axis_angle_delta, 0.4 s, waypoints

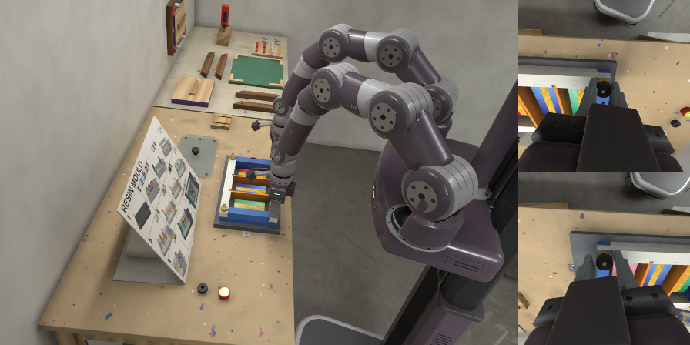R 467 -296 80, 0 0 -100, -49 87 0, 38. L 395 -40 80, 0 1 -100, -13 99 1, 25. Base. Camera 253 839 922, 18 -76 -62, -94 -31 11

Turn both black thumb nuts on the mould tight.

right position: -0.1 0.0 0.1; rotation: 0.00 0.00 1.00 22.1; gripper: 0.0
left position: 0.0 -0.1 0.0; rotation: 0.11 0.15 -0.98 0.2; gripper: 1.6
base: 0.0 0.0 0.0
